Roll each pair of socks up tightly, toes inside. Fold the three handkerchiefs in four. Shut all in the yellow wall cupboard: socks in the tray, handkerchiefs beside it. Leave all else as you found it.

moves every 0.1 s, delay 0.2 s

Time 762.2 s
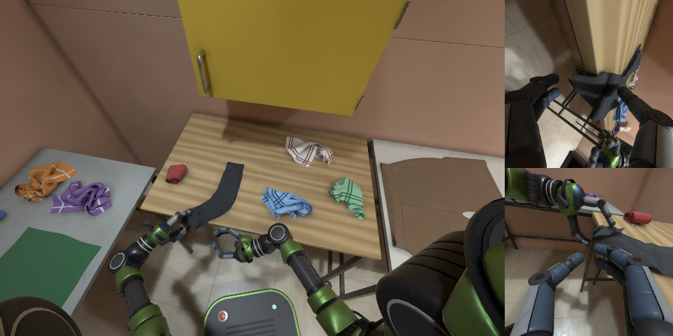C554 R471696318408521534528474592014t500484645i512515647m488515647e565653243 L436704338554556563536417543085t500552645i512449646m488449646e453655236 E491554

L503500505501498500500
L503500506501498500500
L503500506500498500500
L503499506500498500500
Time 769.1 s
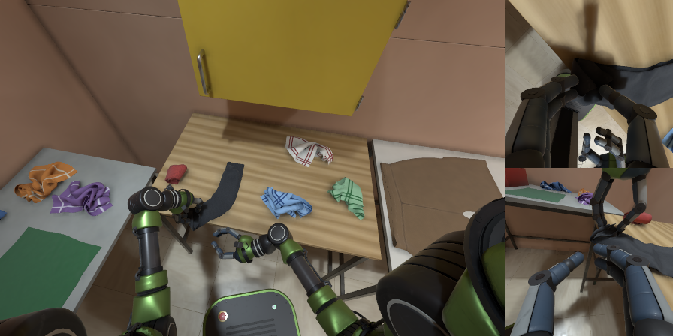C554 R471696318408521534528474592014t500484645i512515647m488515647e565653243 L445693342509599507579489560030t500524645i512477647m488476646e447655245 E491554

L501499500t500493499i500505499m500505499
Lt500502500i500499500m500499500
Lt500503501i500498501m500499501
hold
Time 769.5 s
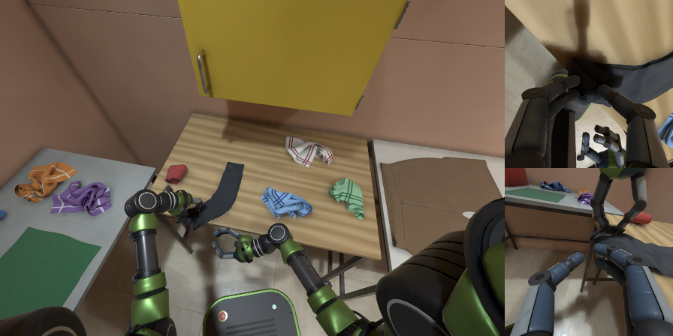C554 R471696318408521534528474592014t500484645i512515647m488515647e565653243 L446693342514598510579482559024t500521644i512480646m488479646e447655244 E491554

hold
hold
L499499499504500495500
L497498498507500490500t500498500i500502500m500502500
L496498497510500486500i500503499m500503499
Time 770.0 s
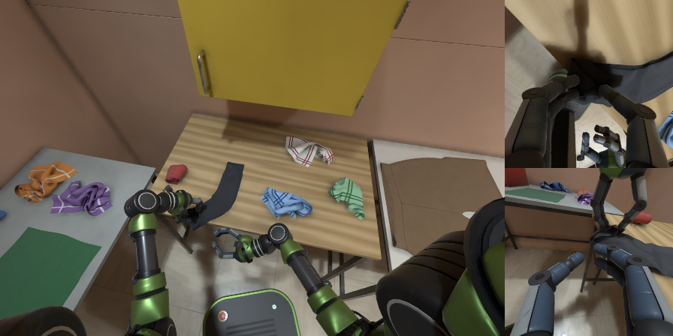C554 R471696318408521534528474592014t500484645i512515647m488515647e565653243 L445692342514598511579482559028t500523645i512478647m488478647e447655244 E491554

L495498497511500485500i500502500m500501500
L495499497512500484500t500497499i500503499m500503499
L495499497511500485500t500498500i500502500m500503500
L496500497509500488500i500501500m500501500
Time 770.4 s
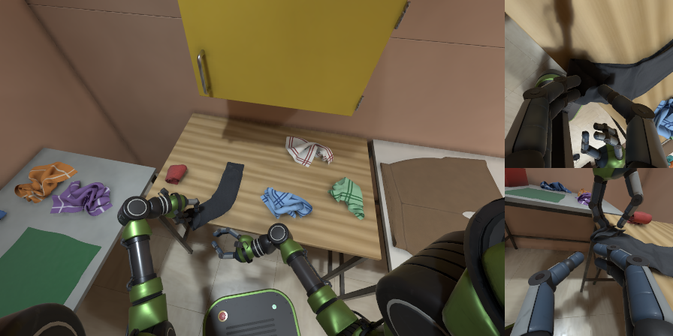C554 R471696318408521534528474592014t500484645i512515647m488515647e565653243 L445692342527594519576467556025t500522645i512480646m488480646e448655241 E491554

L496500497507500491500t500496499i500503499m500503499
L496501497505499493500t500496500i500503500m500503500
L497501497504500494500t500498500i500501500m500502500
L497501496504500495500t500500501i500501501m500501501
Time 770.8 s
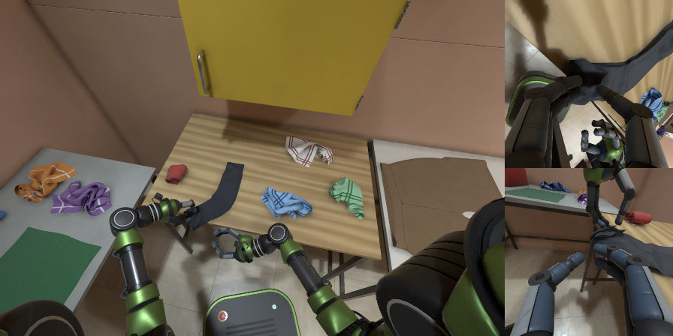C554 R471696318408521534528474592014t500484645i512515647m488515647e565653243 L443692342540587530570450552020t500519645i512482646m488482646e449655240 E491554

L497501497503500496500t500497501i500503501m500503501
L499501497498500502500t500501500i500499500m500499500
L501501499493500510500t500495499i500503499m500504499
L502500500489500516500t500498500i500502500m500502500
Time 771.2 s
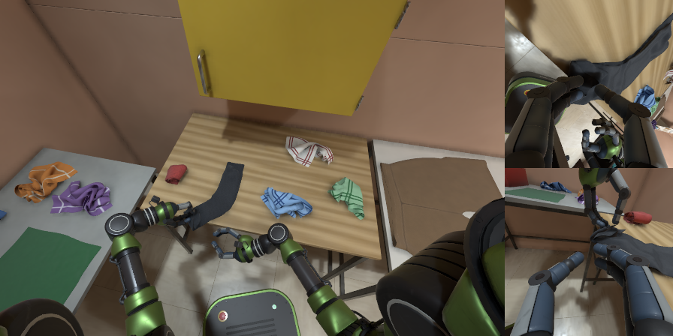C554 R471696318408521534528474592014t500484645i512515647m488515647e565653243 L442692341546582534566443549016t500517645i512484647m488484647e449655239 E491554

L502500501487500518500t500496499i500503499m500503499
L502500501487500518500t500494498i500505499m500505499
L502500501487500518500t500491496i500508497m500508497
L502500501487500518500
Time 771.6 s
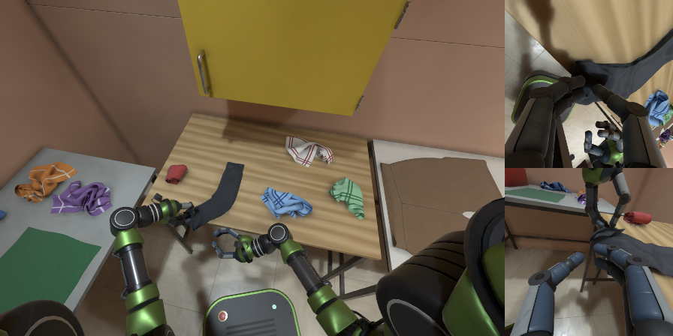C554 R471696318408521534528474592014t500484645i512515647m488515647e565653243 L442693341534591525573458554010t500513645i512486646m488487646e449655240 E491554

L502500501487500519500t500495498
L503500501487500519500i500503500m500503500
L503501501487500519500t500498500m500502500
L503501501487500518500
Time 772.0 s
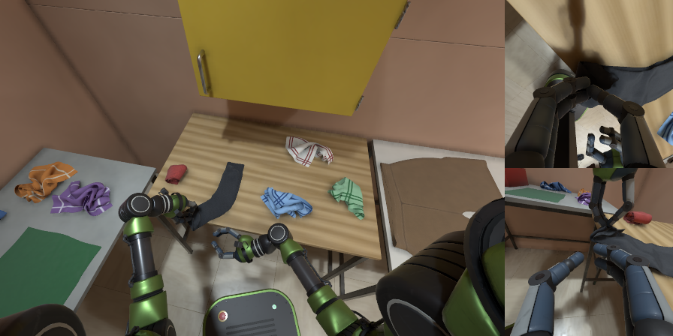C554 R471696318408521534528474592014t500484645i512515647m488515647e565653243 L442694341514598510579482559000t500505641i512494644m488494644e447655244 E491554

L502501501486500518500
L502501501486500518500t500500501i500500501m500500501
L502501501487500518500t500502502i500499501m500499501
L502501500491500513500t500503502i500498501m500499501
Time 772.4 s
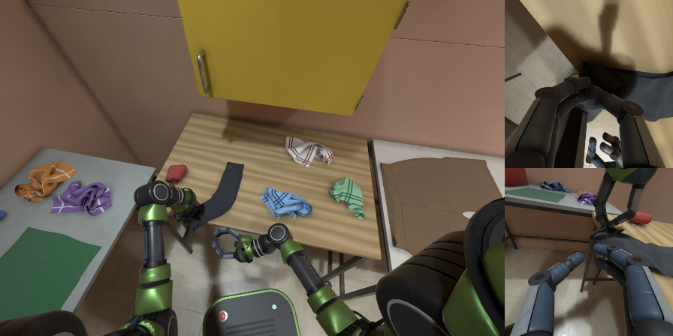C554 R471696318408521534528474592014t500484645i512515647m488515647e565653243 L443694341493600495580509559000t500505642i512494644m488495644e446655250 E491554

hold
Lm500499501
Lt500502501i500499501
Li500499501m500499501
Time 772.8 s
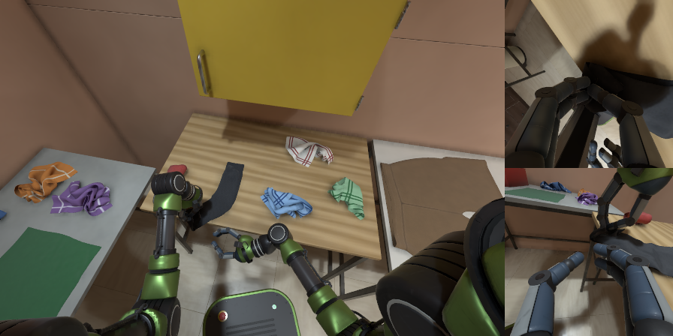C555 R466696310409521535529474592014t500484645i512515647m488515647e559653234 L438694333477596483578528556000t500507644i512493645m488494645e441654248 E491554

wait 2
L500501499
L500502499
hold
L499502498
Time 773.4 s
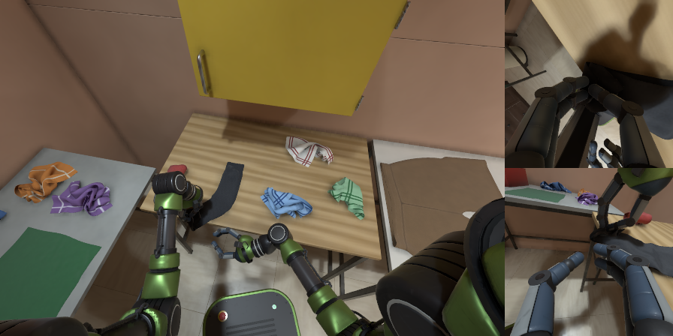C554 R471696318408521534528474592014t500484645i512515647m488515647e565653243 L443695341477596483577529557000t500508644i512492646m488492646e447654256 E491554

L497503497
L496503495
L495501495
L495500494t500502501
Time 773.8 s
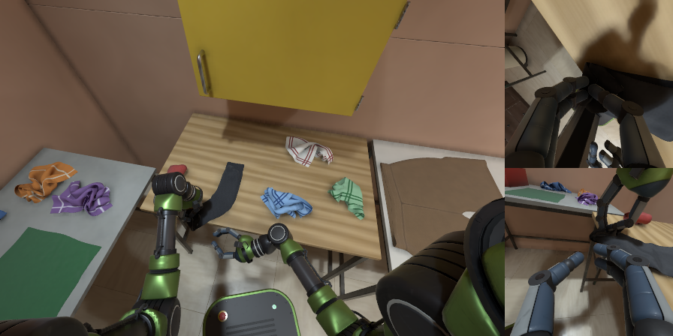C554 R471696318408521534528474592014t500484645i512515647m488515647e565653243 L442696341477596483577529557000t500507644i512492646m488492646e447654256 E491554

L496500494
L497501495
L498501496
hold
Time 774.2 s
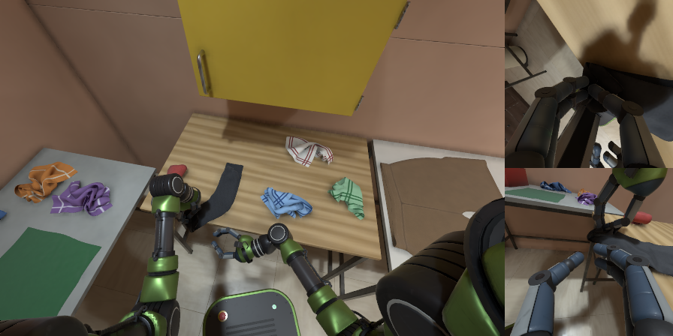C554 R471696318408521534528474592014t500484645i512515647m488515647e565653243 L441695339477596483577529557000t500507644i512492646m488492646e446654255 E491554

hold
L500500499
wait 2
L499499498501500499500t500503501i500499500m500498500
L498499498502499498500t500505501i500497500m500496500
L497498497503499497500t500508501i500494500m500494500
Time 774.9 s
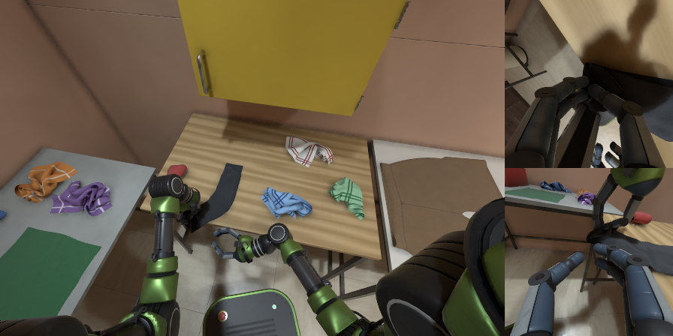C554 R471696318408521534528474592014t500484645i512515647m488515647e565653243 L440695339477596483577529557000t500508644i512492646m488492646e446654254 E491554

L497498497503499496500t500506501i500495500
L497497497503499496500t500509501i500494500m500494500
L498497497503499496500t500508501
L497497497503498496500t500509501i500496500m500496500
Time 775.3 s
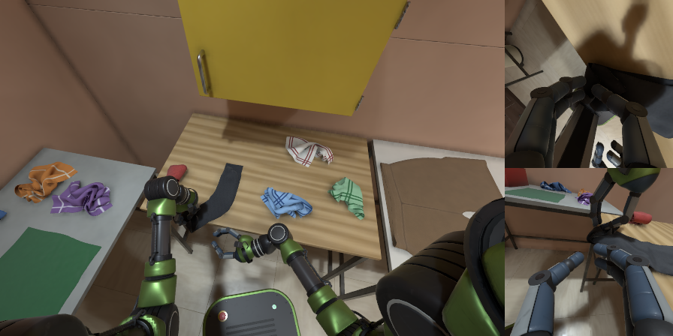C554 R471696318408521534528474592014t500484645i512515647m488515647e565653243 L440695338481597485577524559009t500513645i512487646m488487646e446655252 E491554

L498497497503499496500t500509501i500496500m500495500
L498497498503499496500t500508500
L497497497504499496500t500507500i500496500m500496500
L497500497507498492500
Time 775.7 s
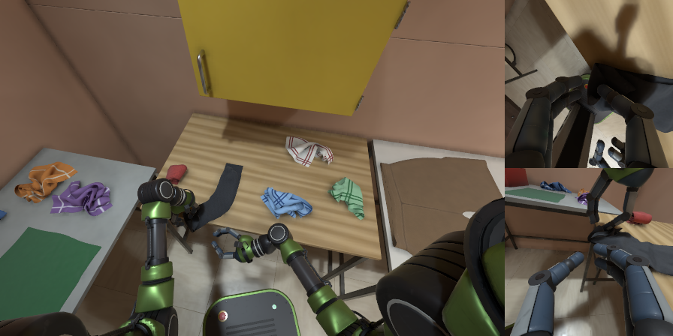C554 R471696318408521534528474592014t500484645i512515647m488515647e565653243 L439694337486598488577519561024t500523646i512482646m488482646e446655250 E491554

L497502496511497488500i500496500m500496500
L497504495513497485500t500498500m500497500
L497504495514496484500t500499500i500496500m500496500
L497505495515496484500
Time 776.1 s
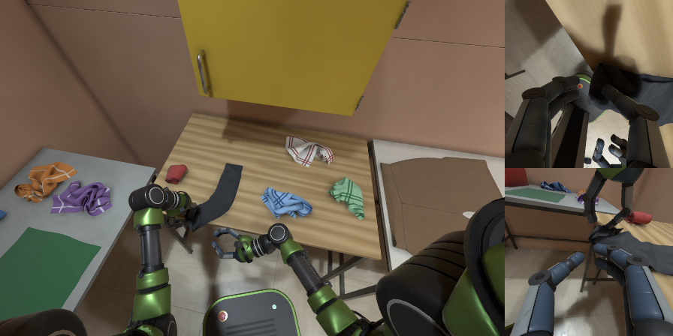C554 R471696318408521534528474592014t500484645i512515647m488515647e565653243 L438694337495600497577506563033t500528646i512478646m488478646e446655246 E491554

L497505495515496483500t500502500i500496500m500496500
L497505495515496483500
L497505495515497483500t500503500i500496500m500496500
L497506495515497483500
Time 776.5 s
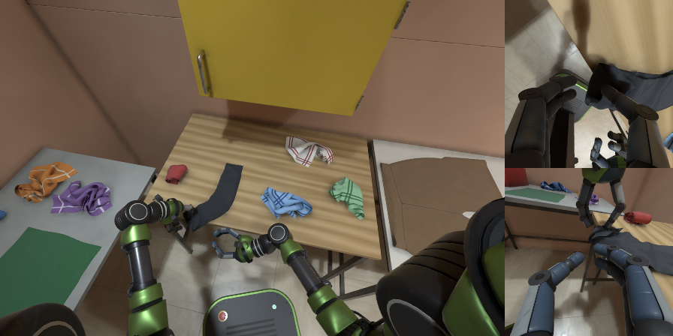C554 R471696318408521534528474592014t500484645i512515647m488515647e565653243 L438696336514598514573480565037t500528646i512474646m488474647e449655238 E491554

L497506496515496484500
L498505497515496485500
L499505498514496486500
L500505498513497487500
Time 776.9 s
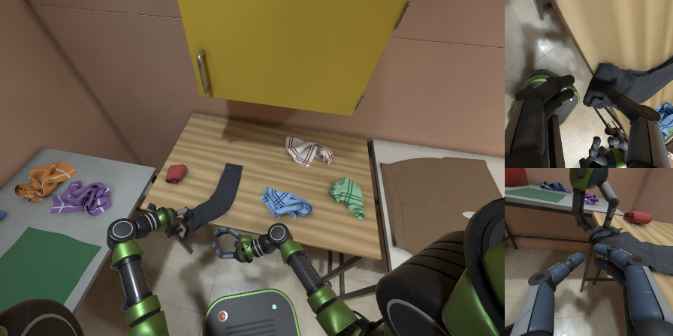C554 R471696318408521534528474592014t500484645i512515647m488515647e565653243 L437698335531590531565456563042t500530646i512471646m488471647e452655234 E491554

L501505498513497488500t500503500i500498500m500498500
L501505499513497488500
L501505499513497488500t500502500
L501506499513497488500
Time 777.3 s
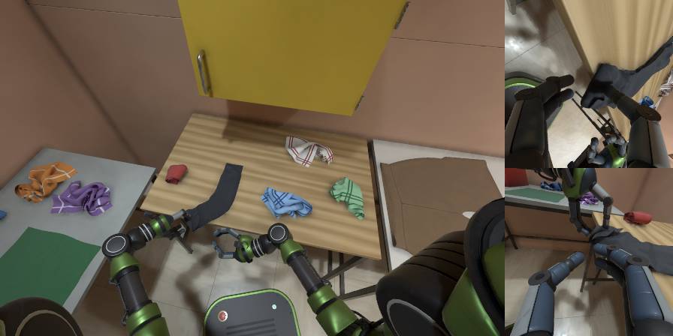C554 R471696318408521534528474592014t500484645i512515647m488515647e565653243 L437699335543578545554438557044t500531646i512470646m488470647e455654232 E491554

L502505499512497488500
L501504499509498492500
hold
hold
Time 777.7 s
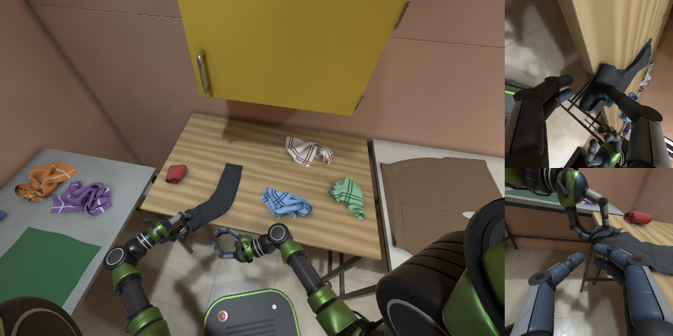C554 R471696318408521534528474592014t500484645i512515647m488515647e565653243 L438701335551565557543424548047t500532646i512469646m488469647e456654232 E491554

hold
hold
L502499501503498497500
L504500502506496495500
L506500503509495492500t500496500i500503500m500503500
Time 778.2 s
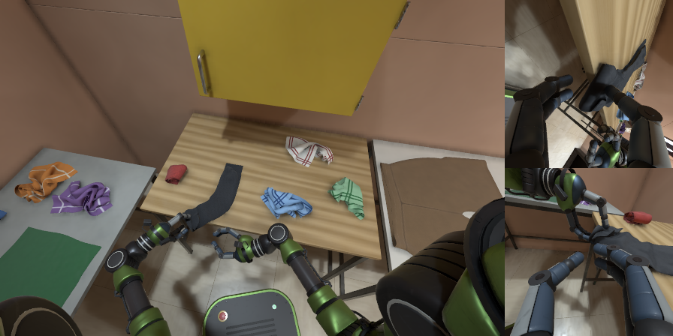C554 R471696318408521534528474592014t500484645i512515647m488515647e565653243 L438701335552562559541421546047t500532646i512469646m488469647e456654233 E491554

L506500503509495493500
L504498502505497496500t500495500i500505500m500505500
L502496500500499500500i500502500m500503500
L501495499497501503500t500497500i500503500m500503500
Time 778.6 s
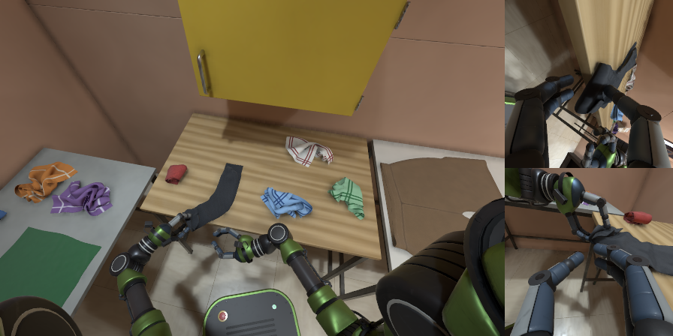C554 R471696318408521534528474592014t500484645i512515647m488515647e565653243 L439701337553553566534415541042t500530646i512471646m488470647e456654232 E491554

L500495499495501504500i500501500
L500495499495501504500t500495498i500504499m500504499
L500494499495501504500t500495500i500505500m500505500
L500494500494503505500
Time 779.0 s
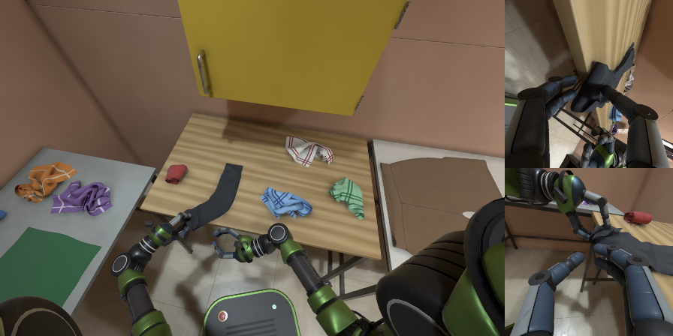C554 R471696318408521534528474592014t500484645i512515647m488515647e565653243 L440700337552555565535416543035t500526646i512474646m488474647e457654231 E491554

L501494501494505505500t500497501i500504501m500504501
L501494501494506506500t500496500i500504500m500504500
L501495501494506505500t500495500i500505500m500505500
L500495501494506506500i500505500m500505500
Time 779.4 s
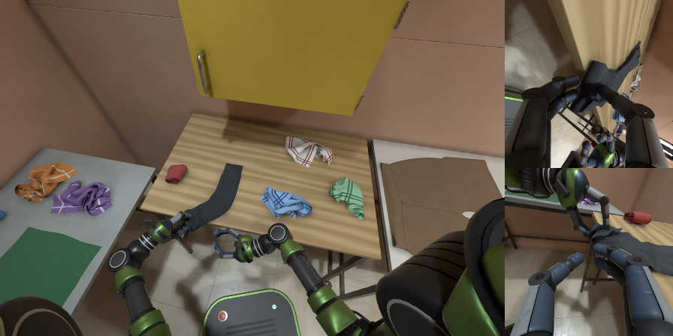C554 R471696318408521534528474592014t500484645i512515647m488515647e565653243 L439698337551562560540421547026t500521645i512478646m488479647e457654231 E491554

L500495501494506505500t500497499i500502499m500503499
L500495501496507504500t500494498i500505499m500505499
L501495502499507501500t500491497i500507498m500507498
L501496502500507499500
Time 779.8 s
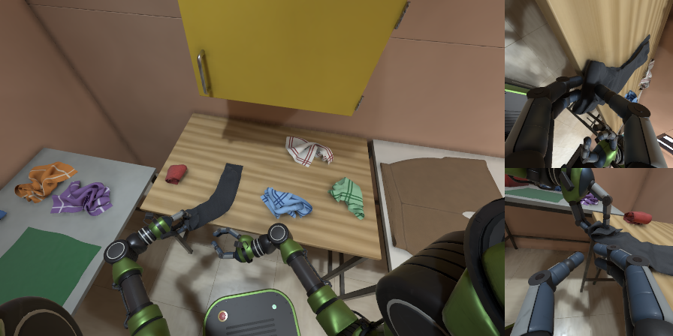C554 R471696318408521534528474592014t500484645i512515647m488515647e565653243 L440697337550569552548427549016t500517645i512483646m488484647e455654233 E491554

L501497502501507499500
Lt500497499i500503499m500504499
Lt500497499
hold
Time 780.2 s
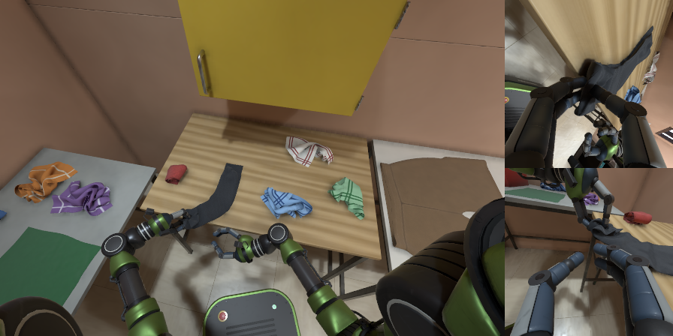C554 R471696318408521534528474592014t500484645i512515647m488515647e565653243 L440696338554570547552428546004t500509643i512489645m488489645e452655236 E491554

Li500503499
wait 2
L500498499498500503500t500497499
L500496499495500506500
L501494499493501509500m500503499
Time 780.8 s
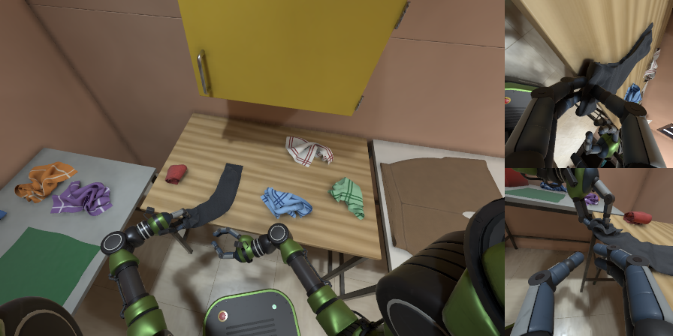C554 R471696318408521534528474592014t500484645i512515647m488515647e565653243 L440696338555569546553428545002t500509643i512490645m488490645e452655237 E491554

L501493500492501510500
L501493500491501511500
L501494500491501512500
L501494500490501512500
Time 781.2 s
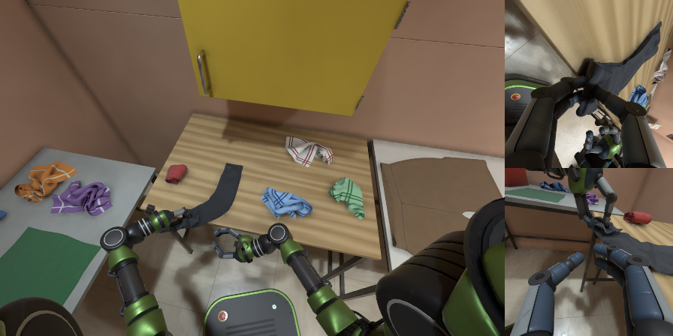C554 R471696318408521534528474592014t500484645i512515647m488515647e565653243 L440694338549577541559436549002t500509643i512490645m488490645e452655236 E491554

L501494500490501512500
L501493500490500513500t500497499
L501493500490500513500
L502493501489500514500
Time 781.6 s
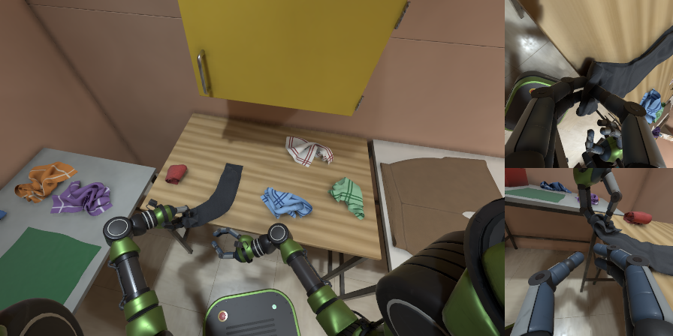C554 R471696318408521534528474592014t500484645i512515647m488515647e565653243 L440693338539587531567450554002t500509643i512490645m488490645e451655237 E491554

L503494501489501514500
L504494502489501514500
L505494503489501515500
L506493504489501515500
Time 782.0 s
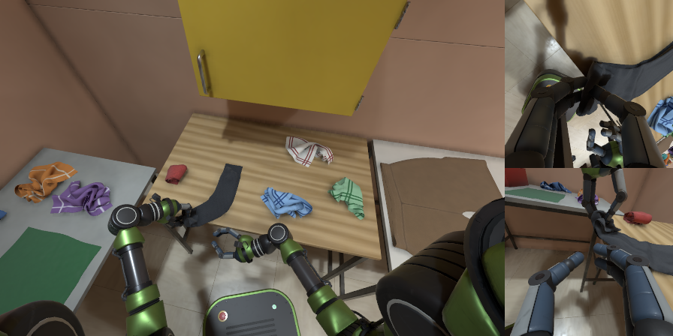C554 R471696318408521534528474592014t500484645i512515647m488515647e565653243 L440691338525595520574468559002t500509643i512490645m488490645e449655239 E491554

L507494504489501515500
L507495504489501515500
L507496504488500515500
L507497504488500515500
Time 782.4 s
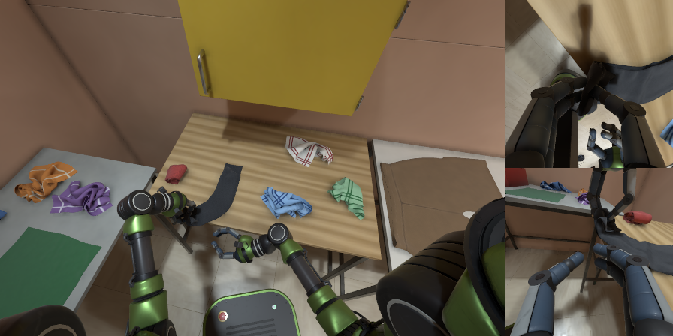C554 R471696318408521534528474592014t500484645i512515647m488515647e565653243 L441690339509599507578489561002t500509643i512490645m488490645e447655244 E491554

L508498504488500515500
L508499504489501515500
L507499504489501515500
L507499504489501515500
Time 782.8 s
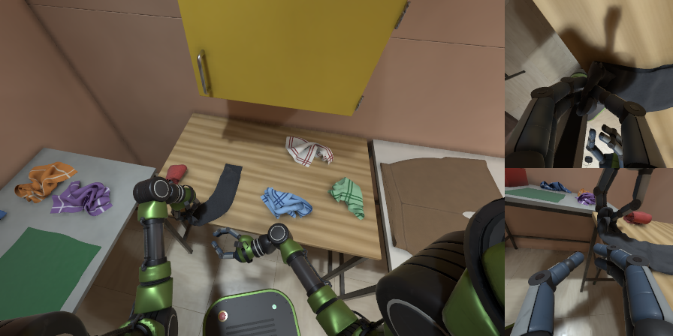C554 R471696318408521534528474592014t500484645i512515647m488515647e565653243 L443689340491599493579511561001t500508643i512490645m488490645e446655251 E491554

L507499505489501515500
L508500505489501515500
L508500504489500515500
L507501504489500515500
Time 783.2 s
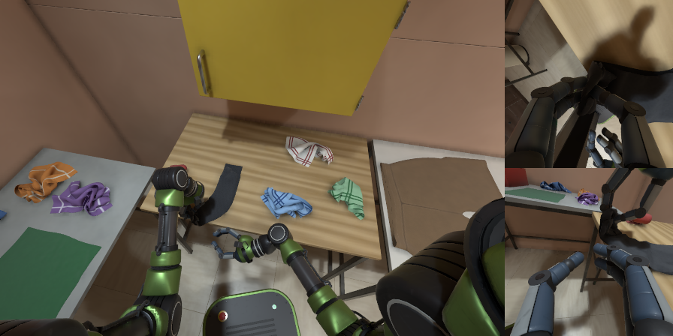C554 R471696318408521534528474592014t500484645i512515647m488515647e565653243 L445689342474595481576532557001t500508643i512490645m488490645e447654259 E491554

L507500504490500514500
L507501504490501514500
L507502504490501513500
L507503504491500513500
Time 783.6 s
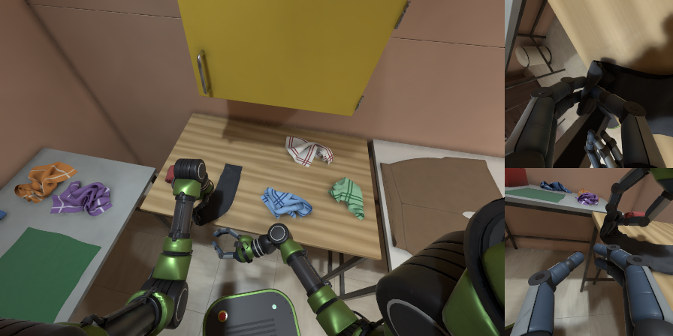C554 R471696318408521534528474592014t500484645i512515647m488515647e565653243 L447689343459586469569551552001t500508643i512490645m488490645e450652267 E491554

L506503505491500512500
L506504504492500512500
L506504504492500512500
L506505503492500511500
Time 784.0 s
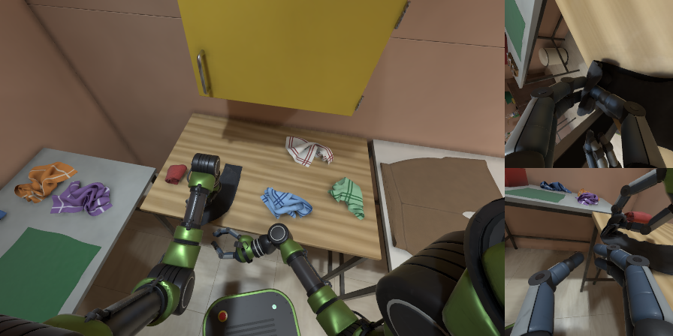C555 R466696310409521535529474592014t500484645i512515647m488515647e559653234 L444690337446575461561566544001t500508643i512490645m488490645e447649267 E491554

L505504503493500510500
L504503501495500507500
hold
L501500499
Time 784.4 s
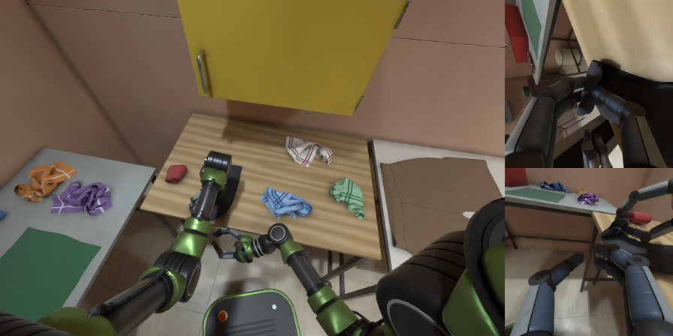C555 R466696310409521535529474592014t500484645i512515647m488515647e559653234 L445691338437563454551578537001t500508643i512490645m488490645e451646273 E491554

hold
hold
hold
hold
hold
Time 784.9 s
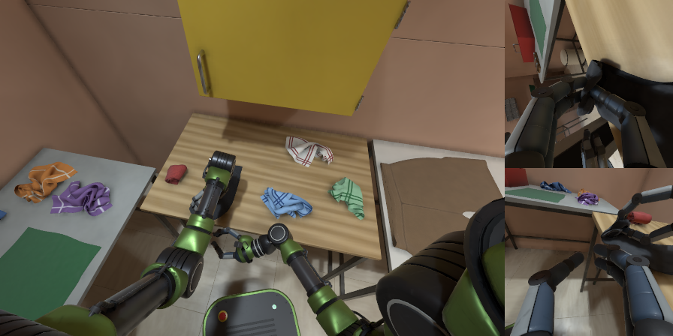C555 R466696310409521535529474592014t500484645i512515647m488515647e559653234 L446691338435560453548580535001t500508643i512490645m488490645e452645275 E491554

L499499500
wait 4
L500500499
hold
L500500499503500496500
L500501499507500491500
L500502499510500486500
